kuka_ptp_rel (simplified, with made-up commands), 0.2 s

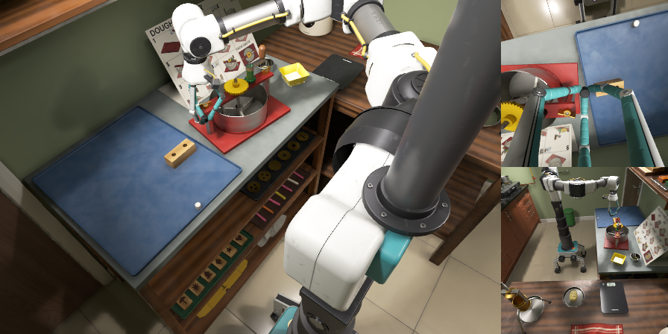R joints 95 51 -101 109 90 -80 10, 573 -230 989, 2 3 -100, 67 74 4, 14, tips 0 -13 198, 11 7 199, -13 7 199. Torso joints 423. Base. Camera -32 250 1677, 42 -47 -78, -78 -63 -5

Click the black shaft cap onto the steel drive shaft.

PTP_REL {A1 1.22, A2 2.73, A3 0.80, A4 -3.66, A5 1.56, A6 -1.88, A7 -6.48}
GRIP(0.0)
